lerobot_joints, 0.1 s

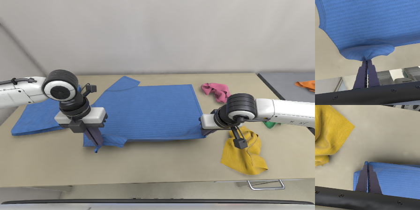R joints 79 58 -99 127 -118 75 -107, 395 -221 873, 21 0 -98, -2 100 0, 4. L joints 86 59 -94 125 91 -88 67, 329 233 926, -14 0 -99, 2 -100 -1, 4. Torso joints 403. Base. Head 0 50. Camera 147 0 1368, 64 0 -77, 0 -100 0
{"right_j1.pos": 79.0, "right_j2.pos": 57.8, "right_j3.pos": -99.2, "right_j4.pos": 126.7, "right_j5.pos": -117.6, "right_j6.pos": 75.2, "right_j7.pos": -107.4, "right_grip.pos": 3, "left_j1.pos": 85.5, "left_j2.pos": 59.1, "left_j3.pos": -94.3, "left_j4.pos": 124.9, "left_j5.pos": 90.6, "left_j6.pos": -88.1, "left_j7.pos": 66.7, "left_grip.pos": 4, "t1.pos": 403.2, "forward.pos": 0.0, "left.pos": 0.0, "turn_left.pos": 0.0, "pan.pos": 0.1, "tilt.pos": 50.0}

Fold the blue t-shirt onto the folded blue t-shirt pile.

{"right_j1.pos": 80.5, "right_j2.pos": 55.9, "right_j3.pos": -97.9, "right_j4.pos": 122.6, "right_j5.pos": -112.5, "right_j6.pos": 76.1, "right_j7.pos": -110.8, "right_grip.pos": 1, "left_j1.pos": 88.2, "left_j2.pos": 56.3, "left_j3.pos": -93.9, "left_j4.pos": 119.3, "left_j5.pos": 93.0, "left_j6.pos": -89.3, "left_j7.pos": 63.9, "left_grip.pos": 1, "t1.pos": 401.7, "forward.pos": 0.0, "left.pos": 0.0, "turn_left.pos": 0.0, "pan.pos": 0.0, "tilt.pos": 50.0}
